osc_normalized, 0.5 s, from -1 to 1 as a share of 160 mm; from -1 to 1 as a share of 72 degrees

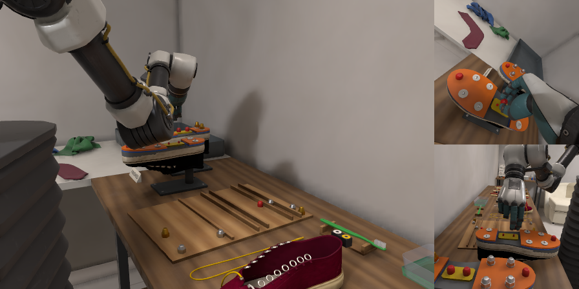R 588 -327 194, 0 0 -100, 93 37 0, 8, tips 15 34 124, 24 56 126, 6 59 125, -10 42 56, -21 41 51. Base. Camera -530 -368 418, 97 -10 -24, -10 -99 -1

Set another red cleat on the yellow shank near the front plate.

[-0.012, 0.000, -0.115, 0.000, 0.000, 0.000, 1.00, 0.000, 0.000, 0.000, 0.000, 0.000, 0.000, 0.000, 0.000, 0.000, 0.000, 0.000, 0.000, 0.000, 0.000, 0.000, 0.000, 0.000, 0.000]
